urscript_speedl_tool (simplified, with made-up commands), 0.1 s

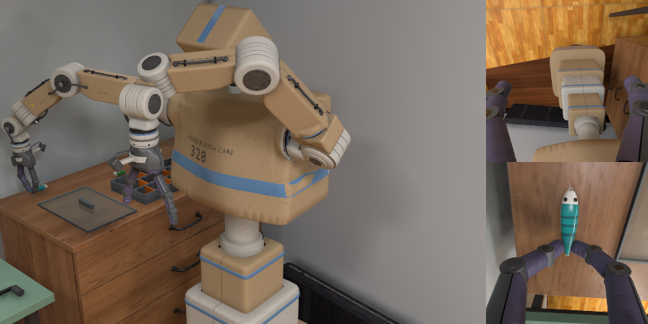R -718 825 1784, 4 100 6, 79 0 -61, 6, tips 0 -11 146, 0 12 147. L -202 562 1116, 0 100 0, -76 0 65, 126, tips 0 75 146, 0 -74 147. Base. Camera 856, 0 38 93, 100 0 0

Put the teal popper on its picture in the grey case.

right: speedl(in_tool([0.015, -0.004, -0.190, 0.00, 0.00, 0.00]), a=5)
right: rq_move(255)
right: set_thumb([0.000, 0.000, 0.000])
right: set_index([0.000, 0.000, 0.000])
left: speedl(in_tool([0.000, 0.000, 0.000, 0.00, 0.00, 0.00]), a=5)
left: rq_move(0)
left: set_thumb([0.000, 0.000, 0.000])
left: set_index([0.000, 0.000, 0.000])
set_base([0.000, 0.000, 0.00])
